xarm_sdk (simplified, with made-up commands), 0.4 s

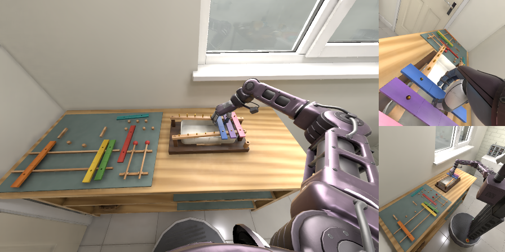R 507 -260 114, 0 1 -100, 19 98 1, 28, tips 12 19 105, 20 60 105, 5 60 105, -8 36 47, -18 35 43. Base. Head -13 47. Camera 128 -21 550, 66 -15 -73, -22 -97 0
arm.set_servo_cartesian([506.6, -260.1, 113.9, 179.5, -0.4, 169.2])
arm.set_gripper_position(296)
arm.move_thumb(12.0, 19.3, 104.6)
arm.move_index(20.2, 60.1, 105.3)
arm.move_middle(5.0, 59.8, 105.0)
arm.move_ring(-8.4, 35.8, 46.6)
arm.move_little(-18.3, 34.9, 42.9)
base.move(0.0, 0.0, 0.0)
head.move(-12.9, 47.2)

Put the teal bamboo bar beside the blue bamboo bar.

arm.set_servo_cartesian([525.1, -248.5, 152.6, 179.5, -0.4, 161.7])
arm.set_gripper_position(349)
arm.move_thumb(12.1, 16.2, 104.5)
arm.move_index(20.3, 62.1, 105.2)
arm.move_middle(5.0, 61.6, 105.2)
arm.move_ring(-8.4, 35.3, 49.6)
arm.move_little(-18.3, 34.4, 45.4)
base.move(0.0, 0.1, 0.0)
